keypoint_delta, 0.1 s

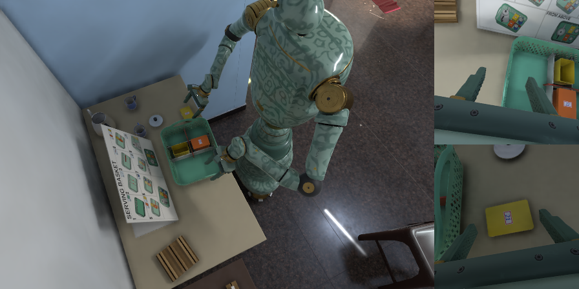R -146 1266 838, -57 77 -29, -45 0 89, 105. L -27 1133 428, -61 77 -21, -33 -1 94, 68. Base. Camera 1310, 0 90 44, 100 0 0

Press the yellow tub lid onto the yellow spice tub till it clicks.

R488520494500499499500500499 L500500500500499500500499500 B500500500
